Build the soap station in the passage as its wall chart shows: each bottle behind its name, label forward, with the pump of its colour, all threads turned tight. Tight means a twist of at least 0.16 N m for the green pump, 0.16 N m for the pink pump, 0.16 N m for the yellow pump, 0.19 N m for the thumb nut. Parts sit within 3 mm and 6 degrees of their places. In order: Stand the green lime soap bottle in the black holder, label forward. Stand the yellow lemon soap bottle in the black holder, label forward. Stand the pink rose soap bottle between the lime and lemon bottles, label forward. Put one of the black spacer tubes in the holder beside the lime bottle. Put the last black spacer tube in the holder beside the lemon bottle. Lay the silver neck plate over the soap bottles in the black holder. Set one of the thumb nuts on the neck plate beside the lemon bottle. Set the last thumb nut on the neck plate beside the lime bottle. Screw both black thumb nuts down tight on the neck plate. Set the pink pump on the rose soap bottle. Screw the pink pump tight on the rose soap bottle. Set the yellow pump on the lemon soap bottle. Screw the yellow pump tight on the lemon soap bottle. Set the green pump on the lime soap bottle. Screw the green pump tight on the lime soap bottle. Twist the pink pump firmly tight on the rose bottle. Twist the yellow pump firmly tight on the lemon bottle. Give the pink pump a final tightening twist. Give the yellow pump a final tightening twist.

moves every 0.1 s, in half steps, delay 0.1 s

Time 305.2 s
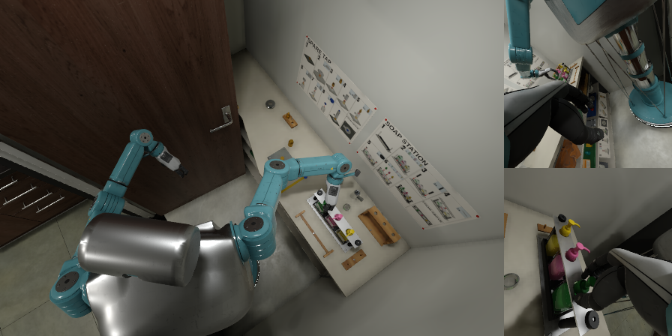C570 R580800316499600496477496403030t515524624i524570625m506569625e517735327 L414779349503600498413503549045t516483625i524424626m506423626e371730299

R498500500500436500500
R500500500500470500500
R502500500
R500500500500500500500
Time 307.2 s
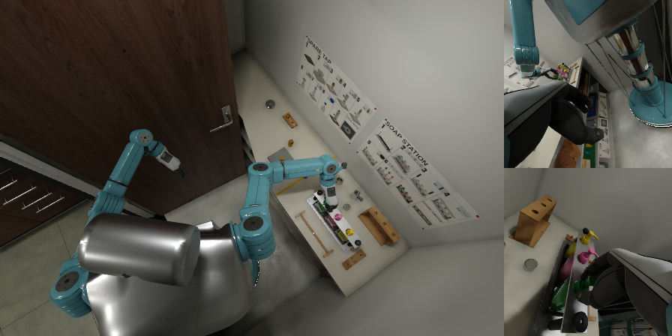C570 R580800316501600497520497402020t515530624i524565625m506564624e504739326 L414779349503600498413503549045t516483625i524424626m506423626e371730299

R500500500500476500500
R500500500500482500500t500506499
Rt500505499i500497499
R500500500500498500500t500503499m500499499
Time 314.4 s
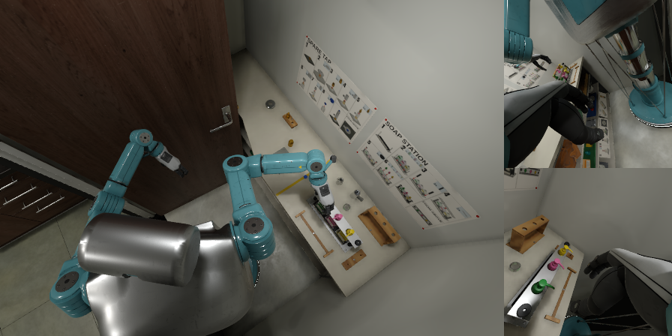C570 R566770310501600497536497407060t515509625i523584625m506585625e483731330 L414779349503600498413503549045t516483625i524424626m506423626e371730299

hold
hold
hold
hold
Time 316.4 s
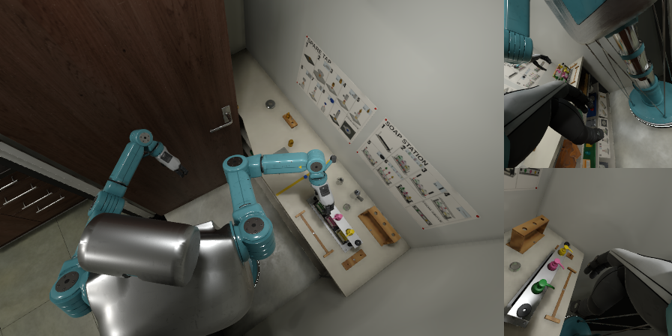C570 R566770310501600497536497407060t515509625i523584625m506585625e483731330 L414779349503600498413503549045t516483625i524424626m506423626e371730299

hold
hold
hold
hold
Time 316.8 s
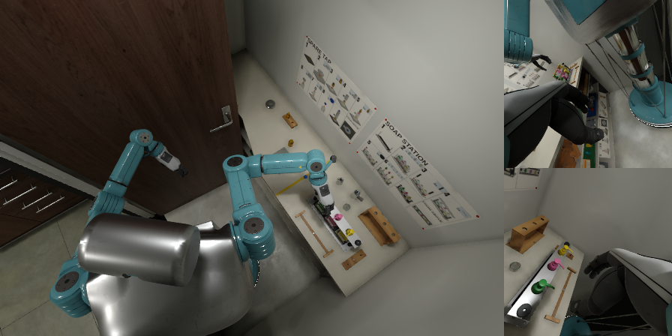C570 R566770310501600497536497407060t515509625i523584625m506585625e483731330 L414779349503600498413503549045t516483625i524424626m506423626e371730299

hold
hold
hold
hold
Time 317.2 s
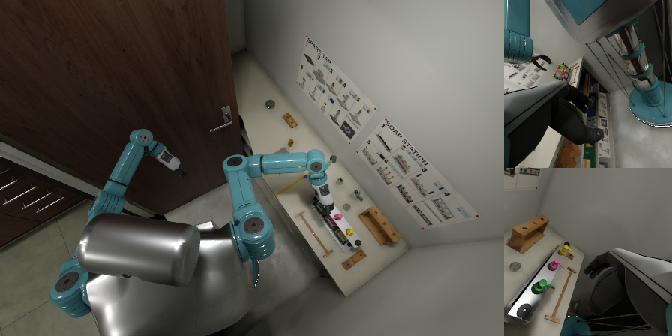C570 R566770310501600497536497407060t515509625i523584625m506585625e483731330 L414779349503600498413503549045t516483625i524424626m506423626e371730299

hold
hold
R515516506500502500500t500501500i500499500m500499500
R530532514500504500500t500507500i500493500m500493500
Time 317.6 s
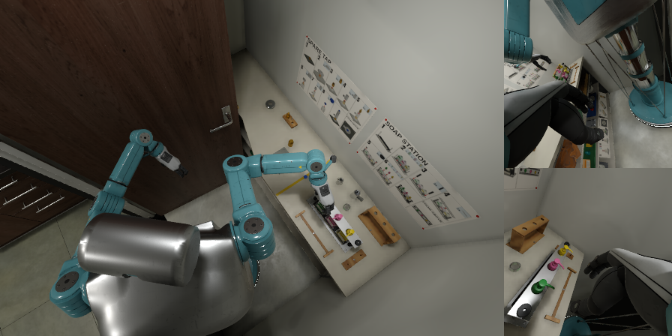C570 R566770310501600497536497407060t515509625i523584625m506585625e483731330 L414779349503600498413503549045t516483625i524424626m506423626e371730299

R543546518500508500500t500512500i500488500m500488500
R550552521500510500500t500511500i500488500m500488500
R547556519500508500500t500503500i500498500m500499500
R541558518502506498500t501513497i500494499m500495498
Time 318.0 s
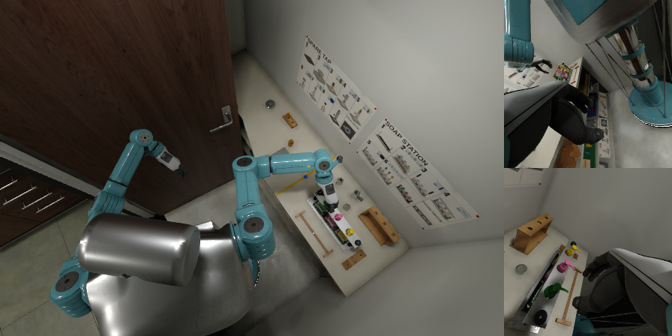C570 R575779314501600496531496405040t515519625i523574625m506574625e493734330 L414779349503600498413503549045t516483625i524424626m506423626e371730299

R524566511502504498500t500502500i500498500m500498500
R509572505t500507499i500496500m500495500
R500566500t500497501i500501501m500501501
R500550498m500500501
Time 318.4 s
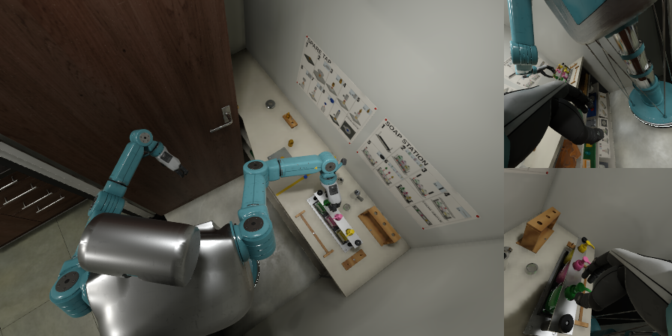C570 R580793316501600496528496404030t515525624i523570625m506571625e501738327 L414779349503600498413503549045t516483625i524424626m506423626e371730299

R498528500i500501500
R500508500500500500500t500498500
hold
R500500500
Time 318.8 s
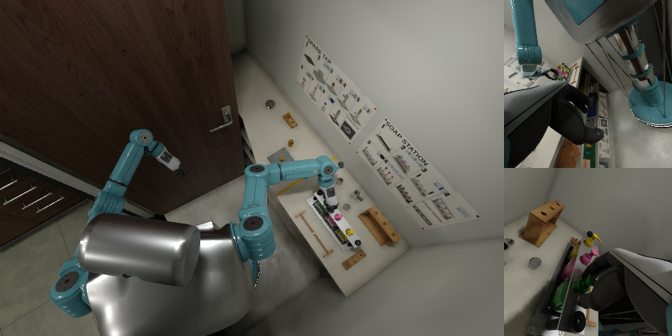C570 R580800316501600497528496404033t515523624i524571625m506571626e502740325 L414779349503600498413503549045t516483625i524424626m506423626e371730299

hold
hold
hold
Rt500502500i500498500m500497499
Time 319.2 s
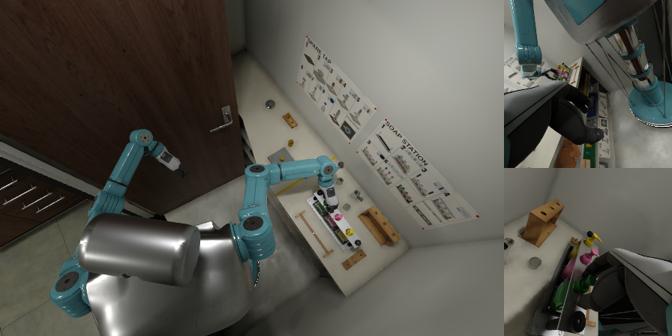C570 R580800316501600497528496404033t515523624i524571625m506571626e502740325 L414779349503600498413503549045t516483625i524424626m506423626e371730299

Rt500504500i500496500m500494499
Rt500504500i500496500m500495500
R502498500t500504500i500496500
Rt500501500i500499500
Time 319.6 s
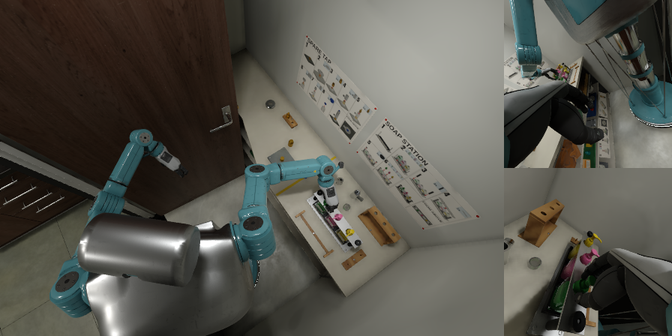C570 R580800316501600497528496404026t515526624i524568625m506566625e502740325 L414779349503600498413503549045t516483625i524424626m506423626e371730299

R500500500t500509498i500496499m500496498
Rt501515496i499492498m500492497
Rt501515496
Rt501512497
